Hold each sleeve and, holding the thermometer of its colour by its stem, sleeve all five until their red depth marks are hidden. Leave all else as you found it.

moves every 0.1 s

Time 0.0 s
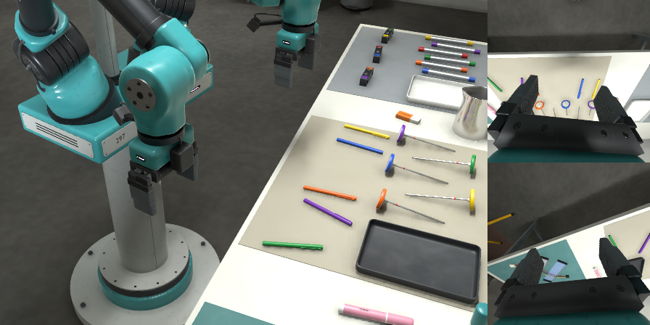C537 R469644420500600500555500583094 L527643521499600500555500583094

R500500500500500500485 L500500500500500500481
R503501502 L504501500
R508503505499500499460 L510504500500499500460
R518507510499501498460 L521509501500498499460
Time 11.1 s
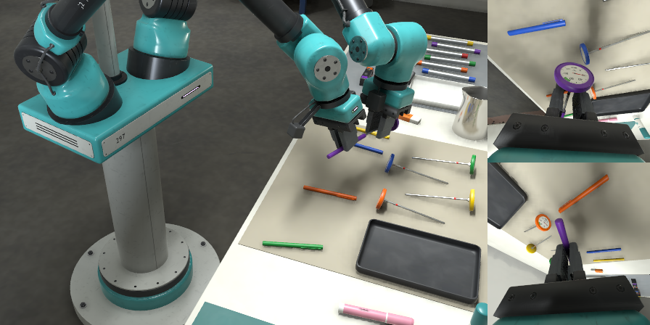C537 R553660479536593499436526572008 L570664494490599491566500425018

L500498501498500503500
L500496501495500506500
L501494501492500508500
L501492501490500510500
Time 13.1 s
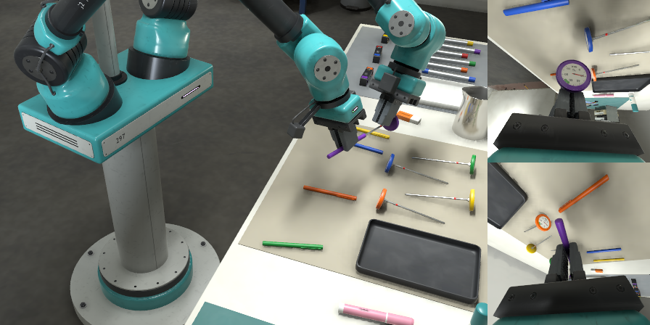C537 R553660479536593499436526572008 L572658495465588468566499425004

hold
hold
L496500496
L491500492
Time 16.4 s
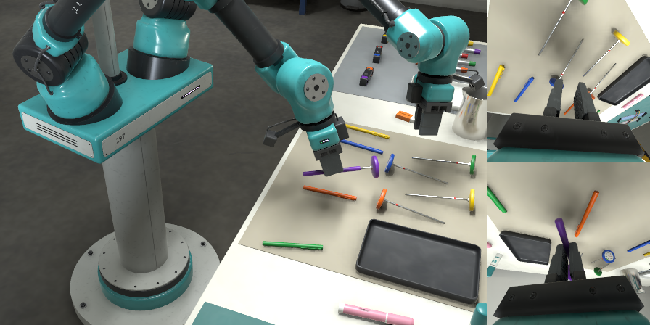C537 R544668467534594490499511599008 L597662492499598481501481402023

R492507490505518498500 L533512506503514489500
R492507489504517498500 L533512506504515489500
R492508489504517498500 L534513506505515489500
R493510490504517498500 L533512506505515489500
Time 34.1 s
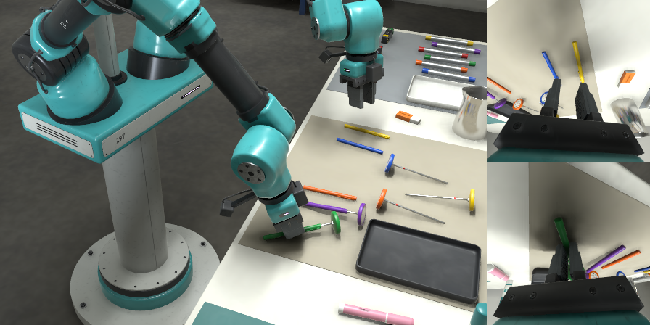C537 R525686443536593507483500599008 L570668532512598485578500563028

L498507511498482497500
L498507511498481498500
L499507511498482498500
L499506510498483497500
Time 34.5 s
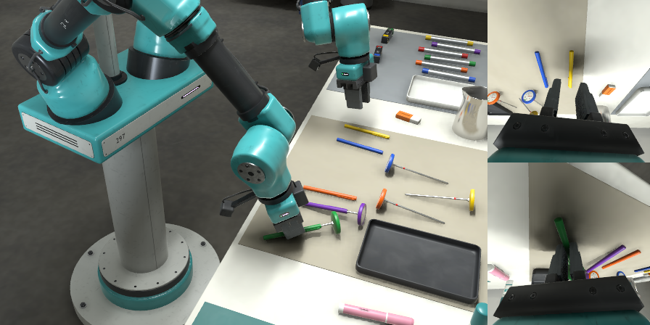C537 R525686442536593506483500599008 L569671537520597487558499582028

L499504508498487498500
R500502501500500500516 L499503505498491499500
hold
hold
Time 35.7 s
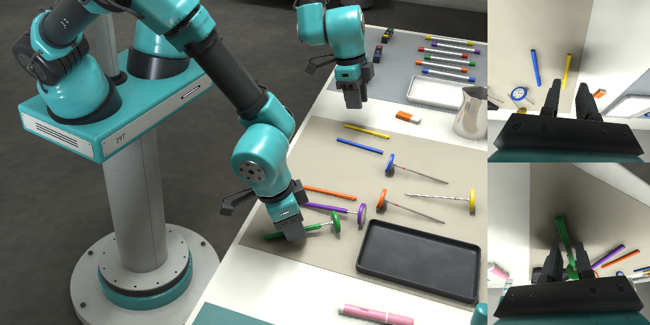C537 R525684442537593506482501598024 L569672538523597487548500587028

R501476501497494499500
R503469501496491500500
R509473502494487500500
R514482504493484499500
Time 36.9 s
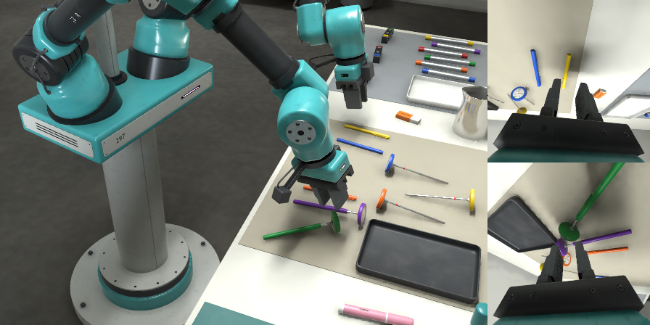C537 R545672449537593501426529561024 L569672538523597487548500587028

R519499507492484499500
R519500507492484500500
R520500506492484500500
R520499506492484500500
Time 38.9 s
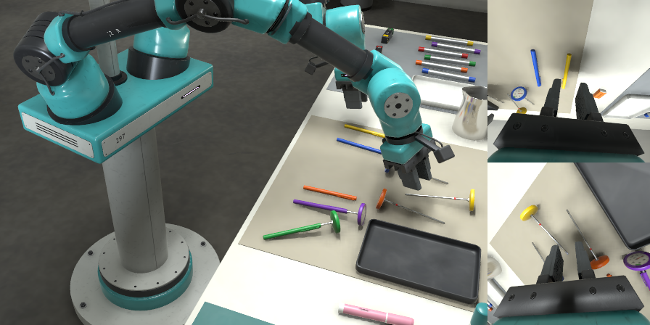C537 R588671463538592490429522433024 L569672538523597487548500587028

R520500507492484501500
R520499507492484502500
R520500506492484502500
R520500507492484501500
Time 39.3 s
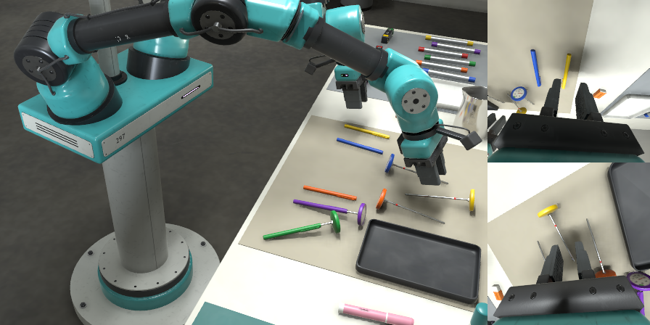C537 R597671466538592488448511415024 L569672538523597487548500587028

R519500506492485501500
R518500506492486502500
R514500504494489502500
R509500503496492501500
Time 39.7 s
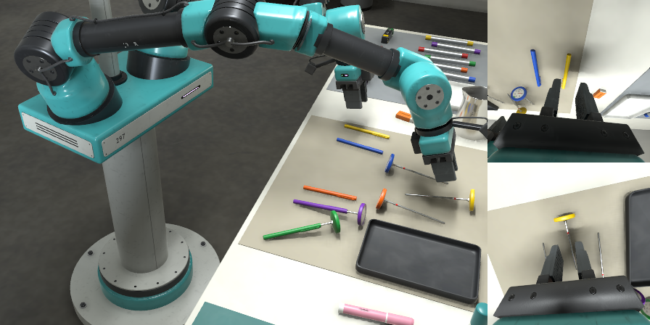C537 R603671468538592487464501407024 L569672538523597487548500588028

R504500501
hold
hold
hold
R500506500 L504506498500499500500
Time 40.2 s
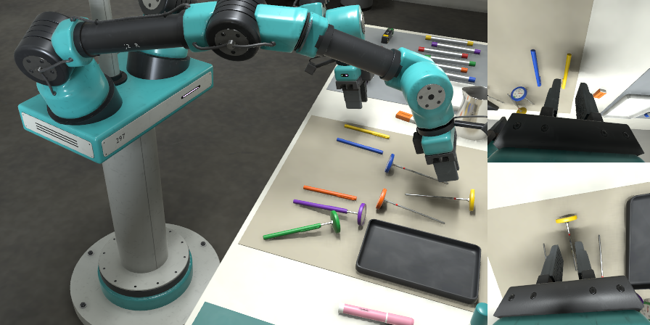C537 R604671469538591486467500406024 L569672538523597487548500587028

R499513500500499499500 L508513495
R497524500 L513522490500498500500
R496529500499500498500 L515527488501498501500
R497529500 L515527490
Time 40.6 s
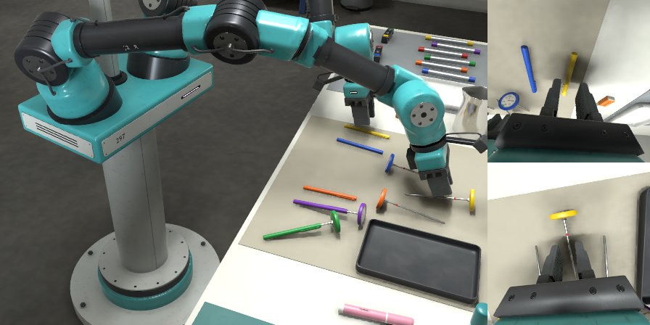C537 R603681469540591486467500406024 L574681534522597489546500589028

R499521500 L511522493500499500500
R500515501 L506515497
R500509500 L502509499
R500503500 L500504500
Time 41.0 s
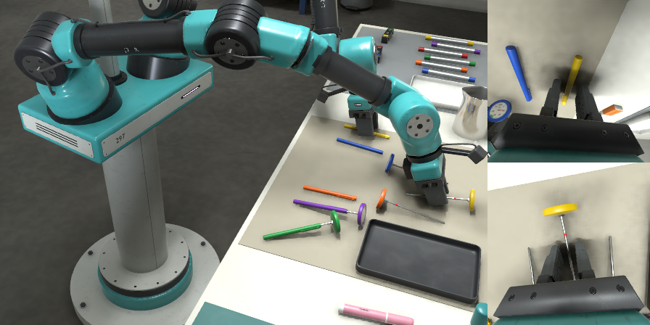C537 R603687469540590486467500406024 L577688533522597489545500589028

hold
hold
R501502499500500500490 L500501500500500500492
R501501499500500500476 L500501500500500500472
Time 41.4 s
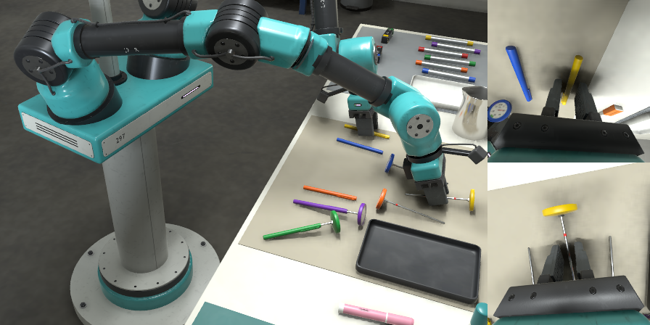C537 R603687469540591486467500406022 L577688533522597489545500589026

hold
hold
hold
R500499500 L501499500
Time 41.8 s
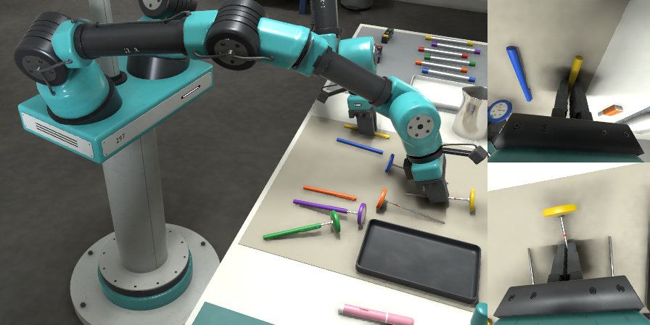C537 R603687469540590486467500406003 L577688533522597489545500589008

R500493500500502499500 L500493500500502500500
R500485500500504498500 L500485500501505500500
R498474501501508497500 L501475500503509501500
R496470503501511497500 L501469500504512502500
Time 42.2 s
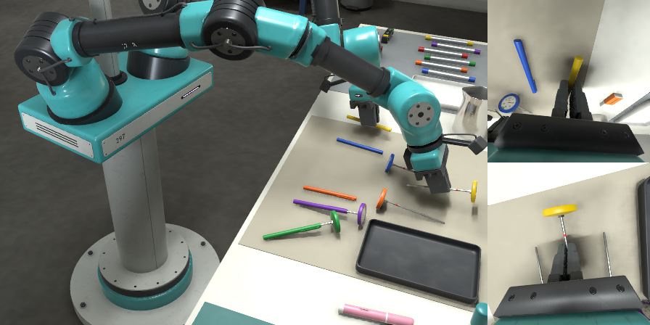C537 R602679469542589483459502409003 L577680533520597489554498584008

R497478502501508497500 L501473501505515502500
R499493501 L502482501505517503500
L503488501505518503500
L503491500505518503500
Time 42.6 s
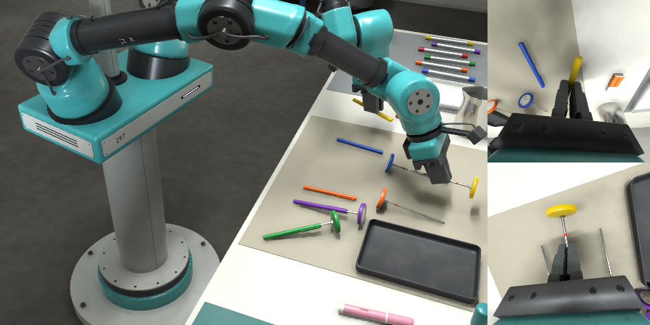C537 R602676470543589482455504411003 L578672533513599491574496567008

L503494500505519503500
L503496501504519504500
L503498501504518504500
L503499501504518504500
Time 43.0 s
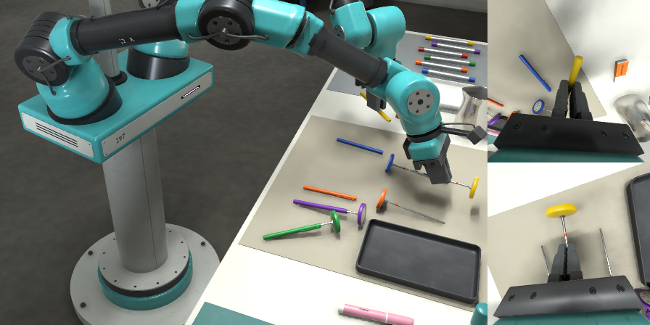C537 R602676469543589482455504411003 L579671533506600495590497543008

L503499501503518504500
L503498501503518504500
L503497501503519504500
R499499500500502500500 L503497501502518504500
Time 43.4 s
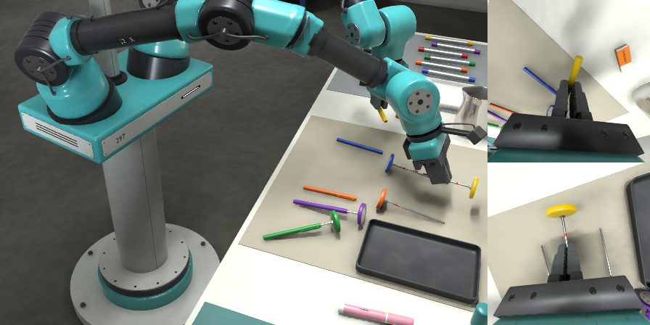C537 R602676469543589482455504411003 L580670534499600498598501520008

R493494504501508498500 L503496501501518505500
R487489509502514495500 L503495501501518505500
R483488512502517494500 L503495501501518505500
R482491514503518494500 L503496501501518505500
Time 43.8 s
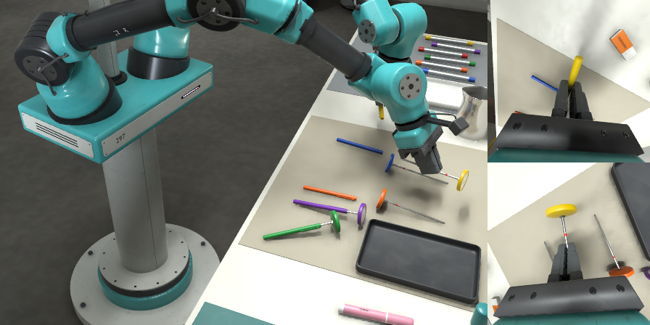C537 R596671473544586474437509423003 L582668534490600501599510489008

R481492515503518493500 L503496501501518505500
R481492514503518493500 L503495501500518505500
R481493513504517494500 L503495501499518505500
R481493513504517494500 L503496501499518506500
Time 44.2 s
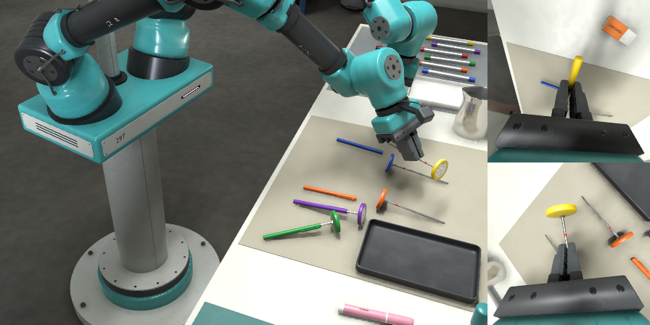C537 R589668479545583468422518440003 L583666534484599503592516465008

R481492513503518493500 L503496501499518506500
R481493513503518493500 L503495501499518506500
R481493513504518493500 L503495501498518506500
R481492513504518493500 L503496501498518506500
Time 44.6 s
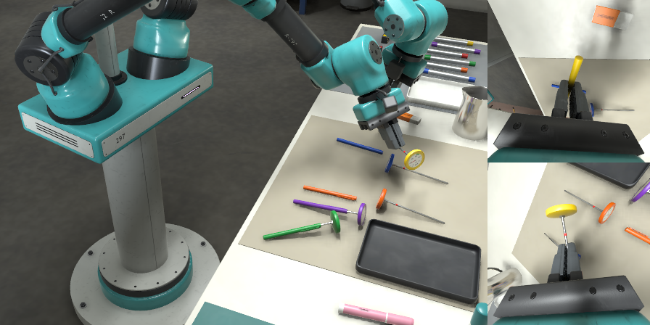C537 R579664485543580459411531467003 L584663535476597507575523438008

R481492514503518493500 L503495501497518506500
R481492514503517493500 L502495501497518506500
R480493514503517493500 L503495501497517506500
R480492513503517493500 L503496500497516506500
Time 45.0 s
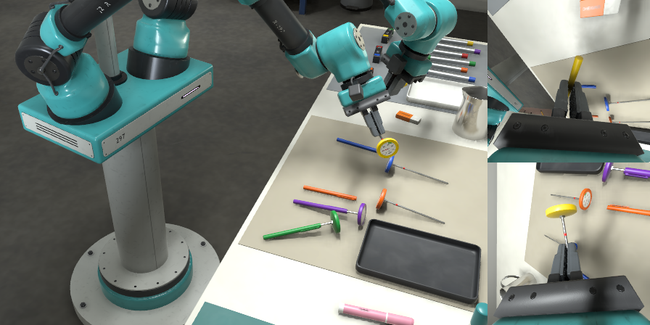C537 R572661491541578452409541490003 L585661535470595509556526421008

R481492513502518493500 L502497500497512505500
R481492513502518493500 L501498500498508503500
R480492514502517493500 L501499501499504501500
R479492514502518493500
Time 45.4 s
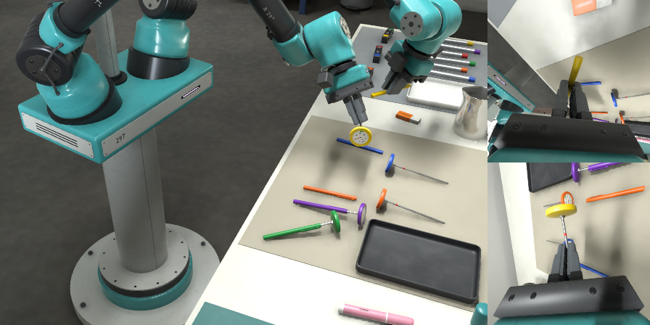C537 R562657497535575444416552518003 L586660535466593511543526414008

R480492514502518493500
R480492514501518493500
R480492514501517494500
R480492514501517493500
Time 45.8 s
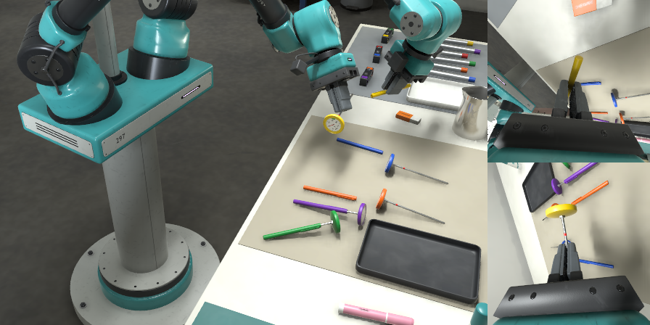C537 R553654504527573437430560540003 L586660535466594511543526414008

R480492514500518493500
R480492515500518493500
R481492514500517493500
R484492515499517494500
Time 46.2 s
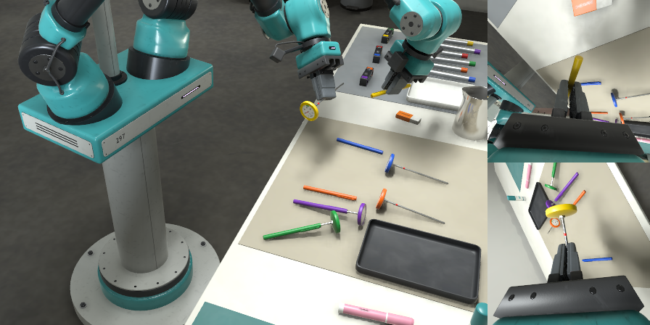C537 R545651509519571432448566554003 L586660535466594511543526414008

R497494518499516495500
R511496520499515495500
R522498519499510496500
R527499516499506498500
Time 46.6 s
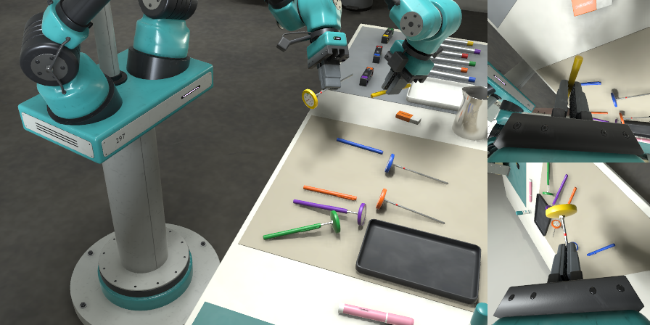C537 R548649517509569428465570562003 L586660535466594511544526414008

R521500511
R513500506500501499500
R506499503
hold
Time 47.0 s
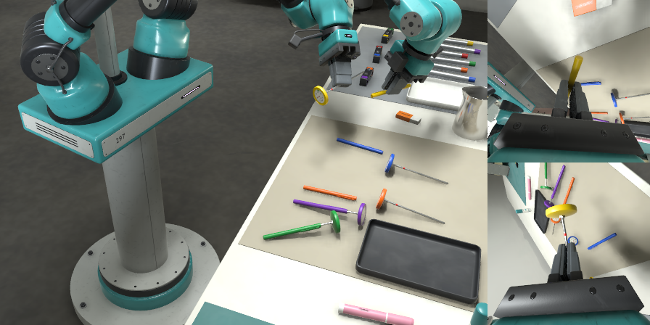C537 R555649521508569428468570563003 L586660535466594511543526414008

R500500500
hold
R500501500
R501504500499502501500
R502509500498503503500
R503517501498505505500
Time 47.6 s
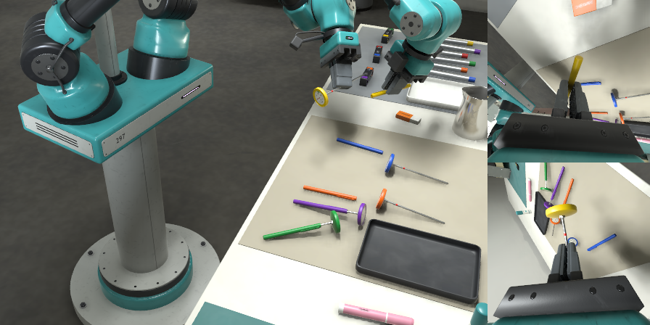C537 R555651521504568427468571563003 L586660535466594511544526414008

R504522501497508506500
R505523501497508506500
R504520501497506505500
R504513501498504504500
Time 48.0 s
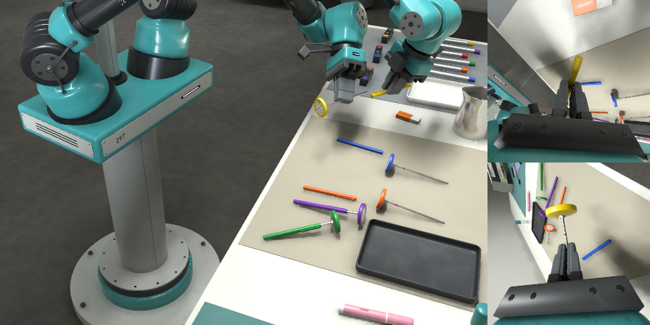C537 R557659521492565424469570564003 L586660535466594511544525414008

R503507502499502502500
R502502501
hold
R500500500
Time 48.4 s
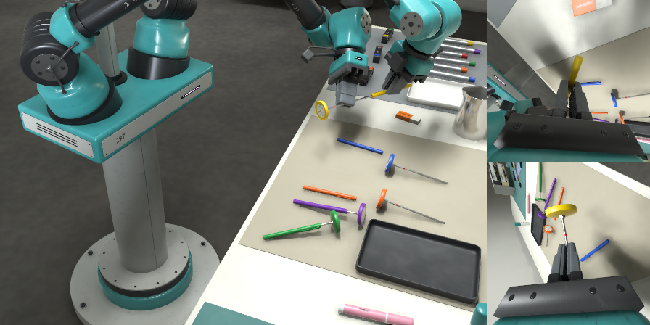C537 R558662521488564424469571564003 L586660535466594511544526414008

hold
hold
R502500501
R504500502
R505500503
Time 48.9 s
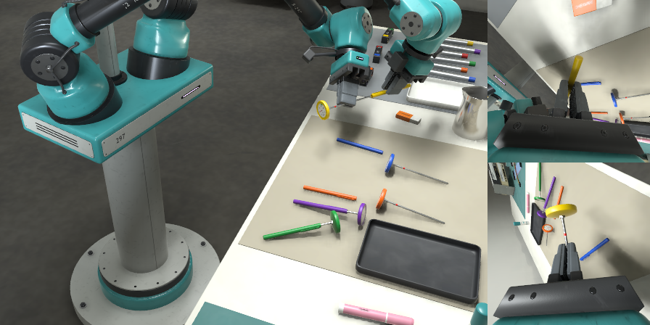C537 R559662522488564424469571564003 L586660535466594511544526414008

R507499503
R510500504
R513500506 L500500500
R514499508
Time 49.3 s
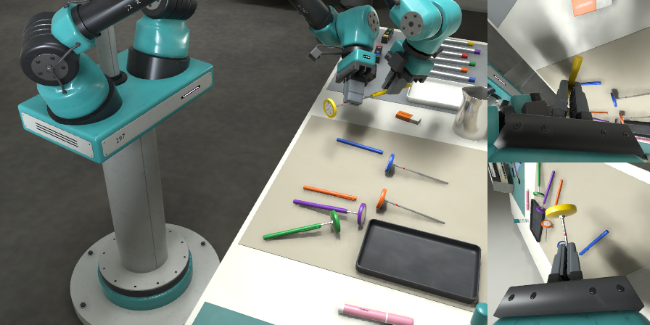C537 R564662524488564424469571564003 L586660535466594511544526414008

R515499508
R512500506
R508500504
hold
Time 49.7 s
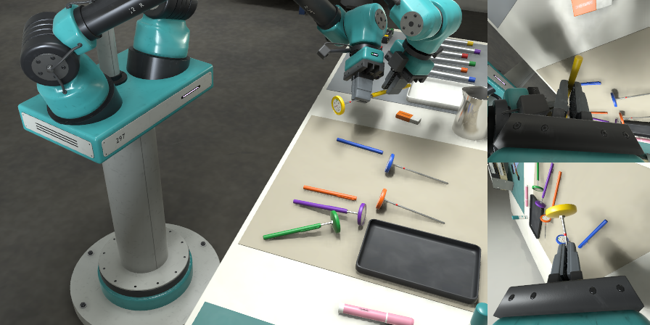C537 R568662527488564424469571564003 L586660535466594511543526414008

hold
hold
R500500500500500500515
hold
hold
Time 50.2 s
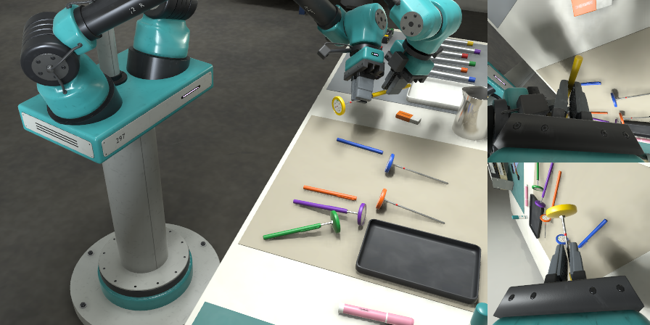C537 R568662527488563424469571564013 L586660535466594511544526414008

hold
hold
hold
R500500500501499499500
R499500500502496496500
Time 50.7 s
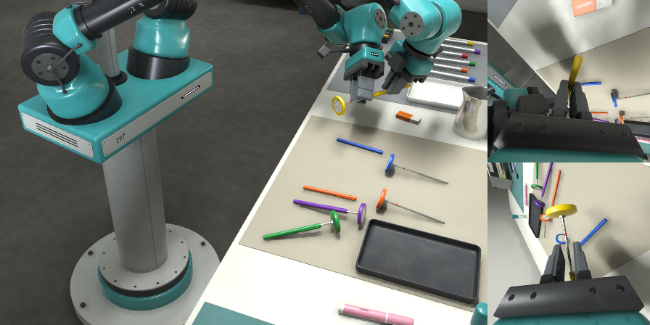C537 R568662527490564424469570564018 L586660535466594511544526414008

R498499499503492493500
R497499499504489490500
R496499499506487489500
R496499500506487489500
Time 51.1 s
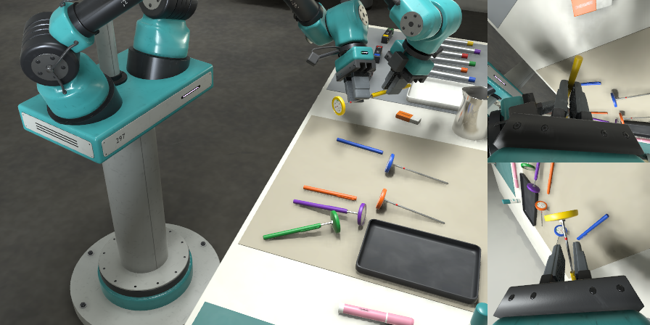C537 R567661526513569429469571563018 L586660535466594511544526414008

R496499500506487488500
R496499500506487488500
R496498499506487488500
R496499499506487489500
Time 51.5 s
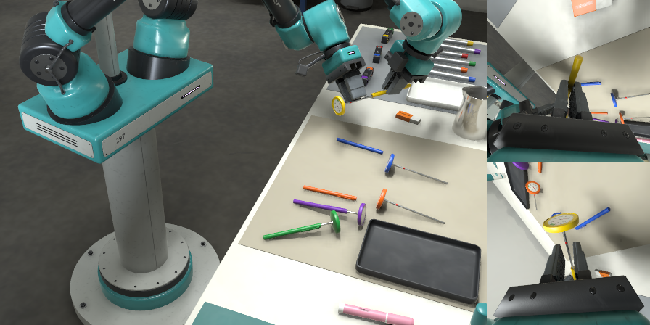C537 R565661527538570440469571563018 L586660535466594511544526414008

R495499499506486489500
R496499498506487488500
R496499498506487488500
R496499498506487489500
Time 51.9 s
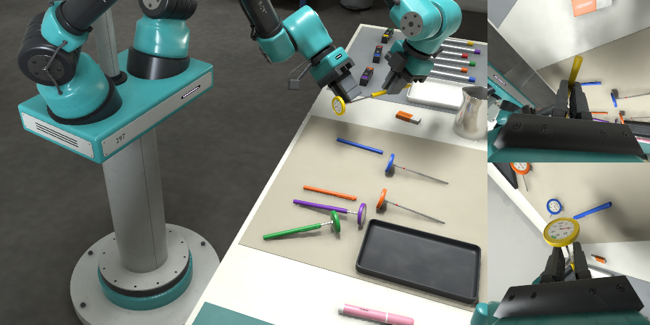C537 R563660526558567453469571563018 L586660535466594511544525414008

R496499498505489490500
R497500499504492493500
R499499499503495496500
R500499499501498498500
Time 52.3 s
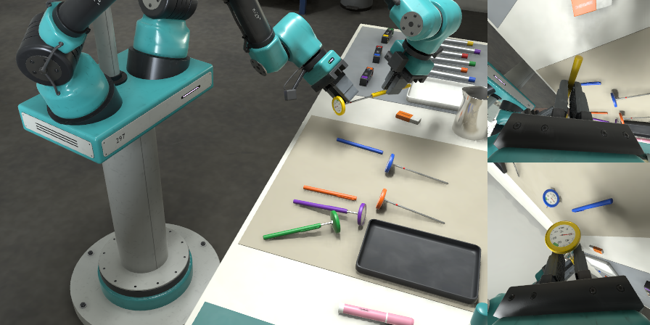C537 R562660526570562466469570564018 L586660535466594511544526414008

hold
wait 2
R499500499
R498500498501500499500
hold
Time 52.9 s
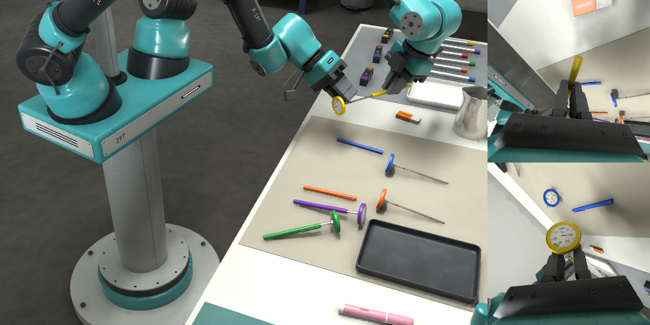C537 R561660525571562466469570564018 L586660535466594511544526414008

hold
hold
R500500500500500500482
hold
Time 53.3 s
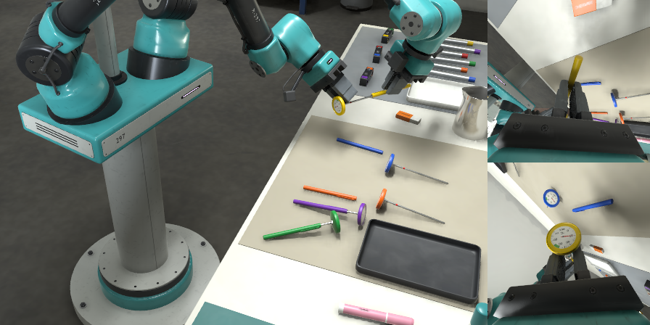C537 R561660525571562466470570564012 L586660535466594511544526414008

hold
hold
hold
hold
R502500501
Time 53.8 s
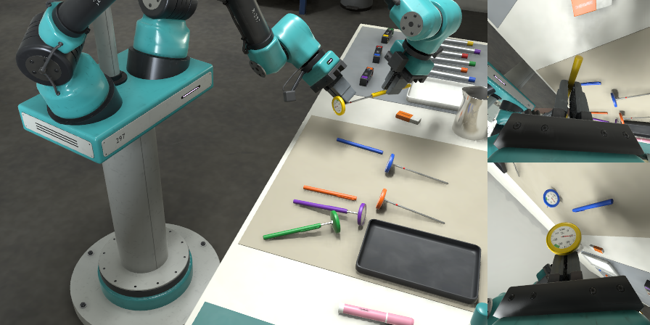C537 R561660525571562466470570564003 L586660535466594511544526414008

R505500503
R511500506
R519499509
R523499512
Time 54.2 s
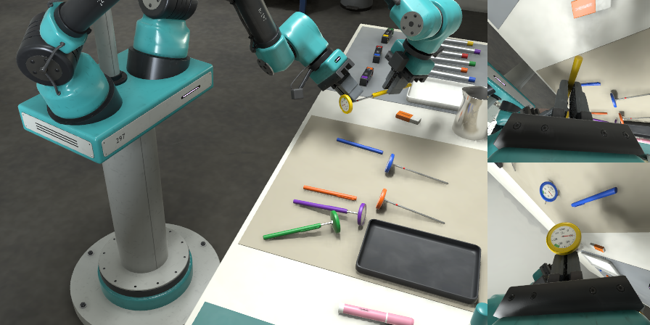C537 R567660528570562466469570564003 L586660535467594511544525414008

R524499513
R521499511
R517499509
R512499506
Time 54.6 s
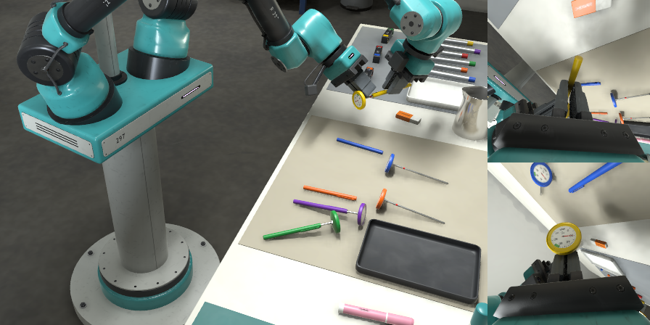C537 R574660532570562466469570564003 L586660535467594511544526414008

R508499504
R505499503
hold
hold
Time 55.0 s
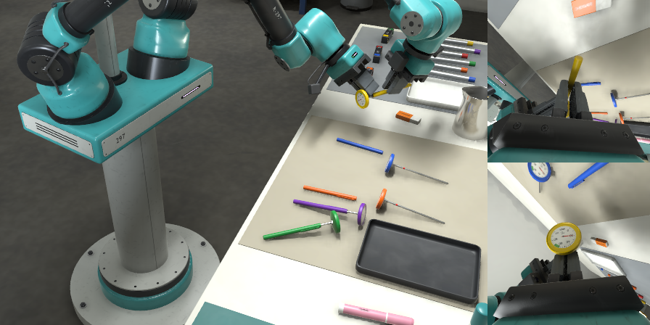C537 R576660533571562466470570564003 L586660535467594511543526414008

R501499500500499500510
R500499500500499500517
hold
hold
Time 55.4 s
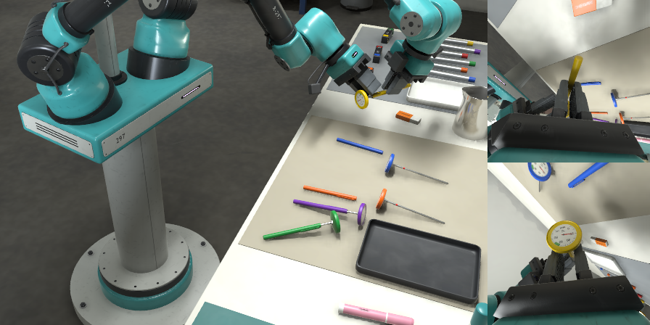C537 R576659533571562466469570564020 L586660535466594511544526414008

hold
R499500500500500500504
R497496503502501500500
R495491507504503501506
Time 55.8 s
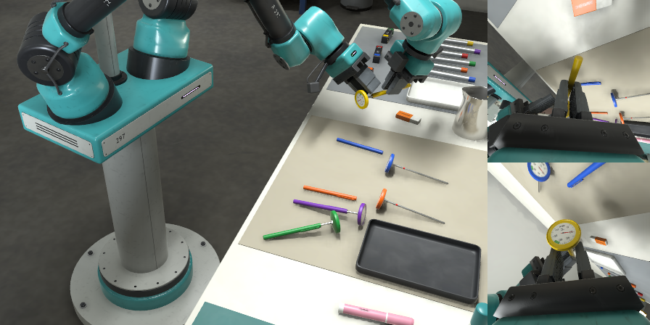C537 R575658534570563467470569566028 L586660535466594511544526414008

R492487509508505503500 L499501500501496498500
R488486508511507504500 L498502500501491496500
R485491496512509505500 L497503499501487495500
R486497484513509506500 L497504499501484494500
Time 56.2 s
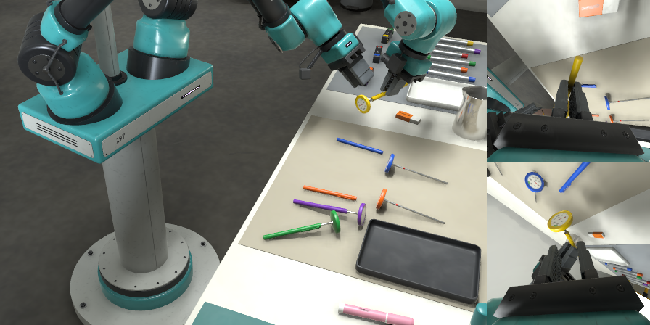C537 R571654535564571469473558577030 L585661535470595508555524420008

R486501477514510507500 L497504499501483493500
R485502476513511507500 L497503500501482493500
R485502475512511507500 L497504499501482493500
R486502475511511507500 L496505499500482494500
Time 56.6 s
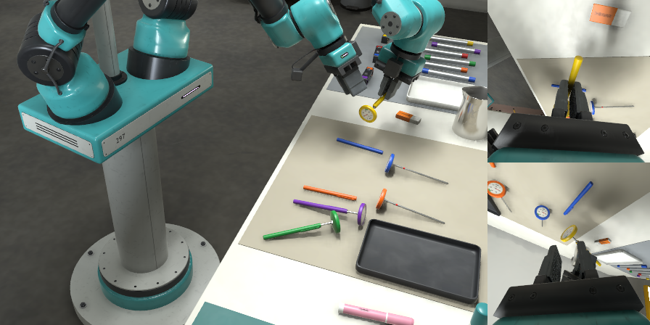C537 R564655523550583477483536592030 L584664535479598503579518441008

R486502476511511508500 L496504499499482494500
R486502476511511508500 L497504499499483494500
R485502476510512508500 L497504499499482494500
R485502476509513508500 L497503500499482494500
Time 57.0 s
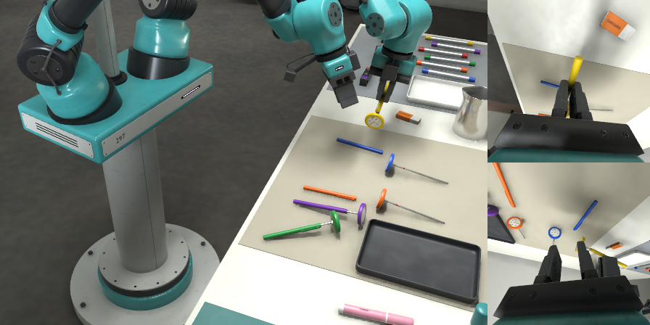C537 R557656513536592483497519598030 L582665535489599497593509465008

R485502476509513509500 L497503500498482495500
R486502476509513509500 L497504499497482495500
R486501477508513509500 L497504500497483495500
R485501476508513509500 L496504499497483495500
